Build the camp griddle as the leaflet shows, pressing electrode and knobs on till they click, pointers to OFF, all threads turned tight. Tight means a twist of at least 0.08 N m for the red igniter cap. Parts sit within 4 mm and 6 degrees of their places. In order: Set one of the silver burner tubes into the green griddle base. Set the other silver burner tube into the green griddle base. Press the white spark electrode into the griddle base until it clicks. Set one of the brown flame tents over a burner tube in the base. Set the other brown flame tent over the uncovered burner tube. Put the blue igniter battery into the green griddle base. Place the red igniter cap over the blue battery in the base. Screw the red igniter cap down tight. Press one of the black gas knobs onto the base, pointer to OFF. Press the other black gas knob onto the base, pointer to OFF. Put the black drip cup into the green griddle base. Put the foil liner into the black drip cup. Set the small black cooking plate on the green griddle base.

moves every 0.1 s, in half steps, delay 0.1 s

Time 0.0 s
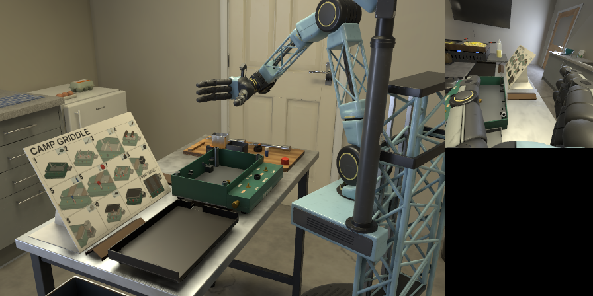C519 R495587643435507425424491565152t500408676i530590678m500590678r470590678e595513620

hold
B496500500
B484500500
B469500500
B456500500
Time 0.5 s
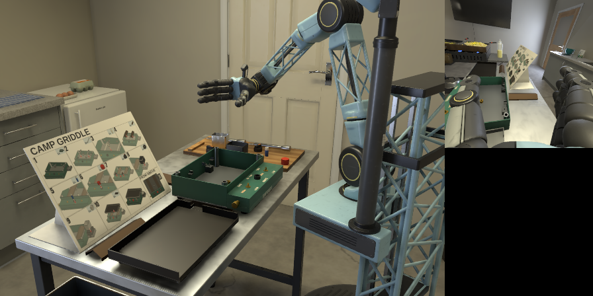C519 R497587640435507424424491565152t500408676i530590678m500590678r470590678e596513618

B447500501
B442500501
B442500500
B447500500
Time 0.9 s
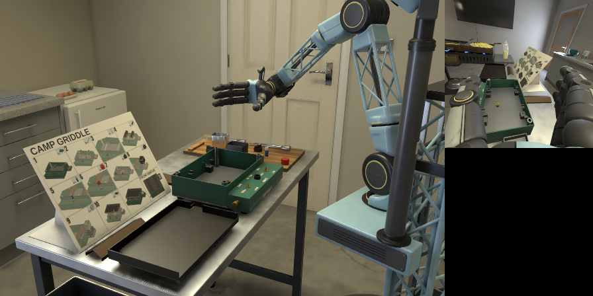C519 R513587623435507424424491565152t500408676i530590678m500590678r470590678e611513603

B456500500
B468500500
B482500500
hold
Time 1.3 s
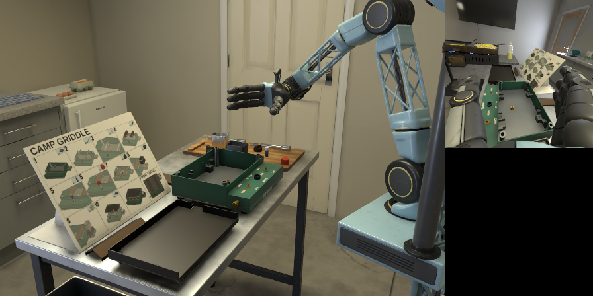C519 R525587610435507425424491565152t500408676i530590678m500590678r470590678e624513588

hold
hold
hold
hold
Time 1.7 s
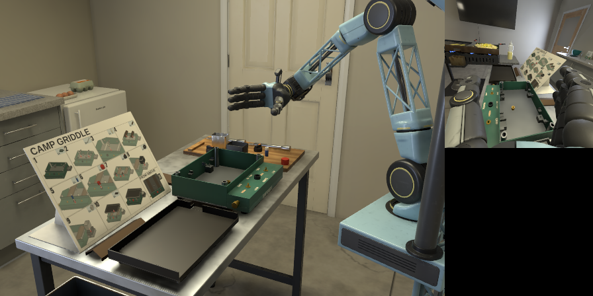C519 R525587610435507425424491565152t500408676i530590678m500590678r470590678e625513587

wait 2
Re498494504
hold
R500502500e495490508
Re496490509
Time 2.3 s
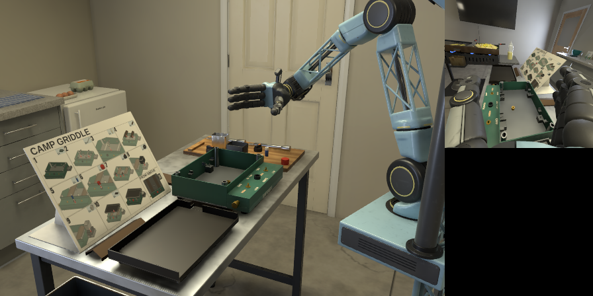C519 R525587610435507425424491565152t500408676i530590678m500590678r470590678e625512588

Re496486509
Re494486510
Re494484510
Re494482513
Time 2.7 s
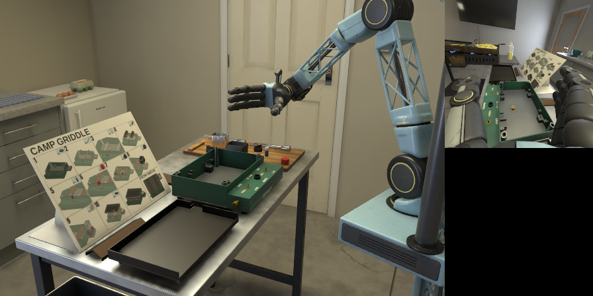C519 R525587610435507425424491565152t500408676i530590678m500590678r470590678e624510590

Re494482513
Re493480516
Re491480517
Re490478518
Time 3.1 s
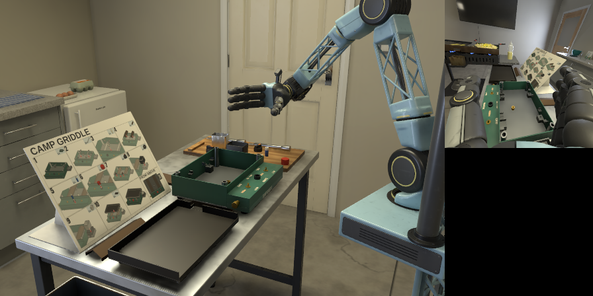C519 R525587610435507425424491565152t500408676i530590678m500590678r470590678e622506593

Re490476518
Re489476521
Re490476522
Re488474523
